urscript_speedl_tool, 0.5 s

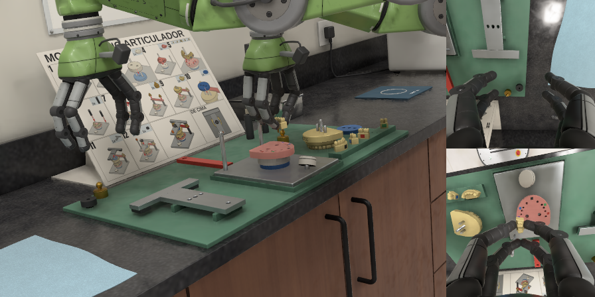R 61 227 1050, -4 100 7, -75 2 -66, 9, tips 18 -13 146, 18 12 146, -18 6 146, -18 -6 146. L -213 184 895, 0 100 0, -67 0 -75, 80, tips 18 48 147, 18 -48 147, -18 -48 147, -18 48 146. Base. Camera 327, -3 25 97, 99 13 0

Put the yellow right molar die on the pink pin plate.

speedl(in_tool([0.000, 0.002, 0.001, 0.00, 0.01, 0.00]), a=5) # right
rq_move(255) # right
set_thumb([0.000, 0.000, 0.000]) # right
set_index([0.000, 0.000, 0.000]) # right
set_middle([0.000, 0.000, 0.000]) # right
set_ring([0.000, 0.000, 0.000]) # right
speedl(in_tool([0.000, 0.000, 0.000, 0.00, 0.00, 0.00]), a=5) # left
rq_move(92) # left
set_thumb([0.000, 0.000, 0.000]) # left
set_index([0.000, 0.000, 0.000]) # left
set_middle([0.000, 0.000, 0.000]) # left
set_ring([0.000, 0.000, 0.000]) # left
set_base([0.000, 0.000, 0.000])
